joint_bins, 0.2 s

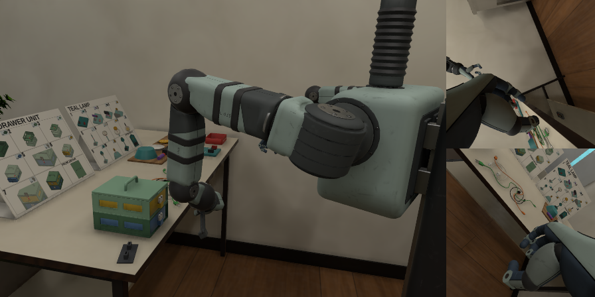R joints 92 73 84 90 49 -5 -96, 532 -383 939, 0 -1 -100, 91 42 0, 15, tips 14 20 91, 14 59 91, 5 37 62, -8 34 56. L joints 105 2 2 106 -54 28 -139, 497 33 853, 77 -17 -62, 23 97 1, 18, tips 13 -18 105, 13 -61 105, 5 -37 63, -9 -34 55. Torso joints 756. Base. Camera -147 741 1323, 61 -75 -27, -77 -64 4

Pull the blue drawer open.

128 128 128 128 128 129 129 47 128 128 128 128 128 128 128 128 128 128 128 128 128 129 128 128 127 127 128 58 128 128 128 128 128 128 128 128 128 128 128 128 128 132 106 141
